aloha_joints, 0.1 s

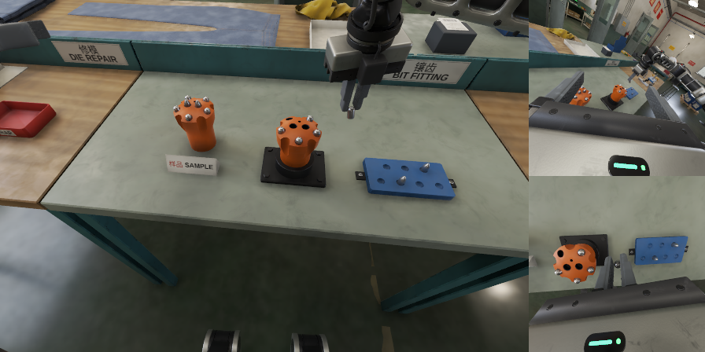R joints 97 32 -91 91 -94 93 51, 505 -145 178, 14 -9 -98, 13 -99 11, 13. L joints 15 36 34 116 -73 82 -17, 411 293 329, 57 -82 -7, -78 -56 27, 110. Torso joints 404. Base. Camera 115 3 450, 61 2 -79, 4 -100 0
[0.257, 0.634, 0.600, 2.029, -1.277, 1.438, -0.299, 1.00, 1.693, 0.559, -1.593, 1.595, -1.640, 1.617, 0.894, 0.12, 0.404, 0.000, 0.000, 0.000]

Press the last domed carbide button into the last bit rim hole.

[0.257, 0.633, 0.601, 2.028, -1.276, 1.439, -0.300, 1.00, 1.697, 0.347, -1.589, 1.370, -1.605, 1.667, 0.831, 0.10, 0.404, 0.000, 0.000, 0.000]
